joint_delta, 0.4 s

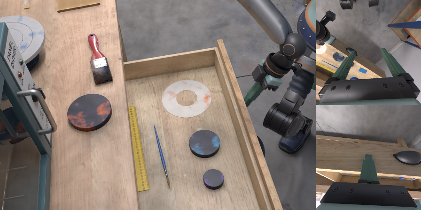R joints 113 22 -124 111 -101 78 -48, 455 -161 67, 34 -34 -88, 70 71 -1, 0. L joints 120 16 -100 73 -62 97 -123, 469 65 266, 0 0 -100, 0 100 0, 80. Torso joints 202. Camera 1172 176 1017, -46 -45 -77, -60 79 -10

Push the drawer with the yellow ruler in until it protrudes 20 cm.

R493550476434479468403501 L499497499495500501498500
